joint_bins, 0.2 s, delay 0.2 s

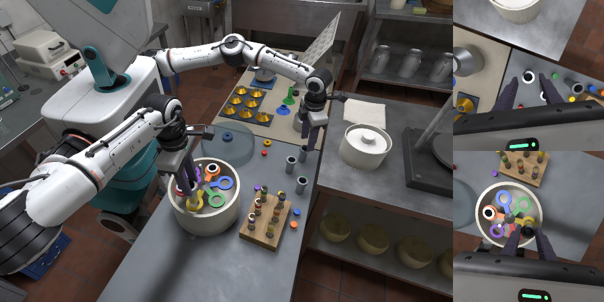R joints 134 45 -106 128 121 -84 78, 321 -156 1079, 7 0 -100, 0 -100 0, 36. L joints 103 12 -117 41 114 -82 45, 646 188 973, 6 2 -100, 35 -94 0, 54. Torso joints 368. Base. Camera 537 -521 1654, -19 65 -73, 97 23 -4

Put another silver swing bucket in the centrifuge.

121 128 123 134 117 136 133 63 125 130 128 132 126 132 129 108 128 128 128 128
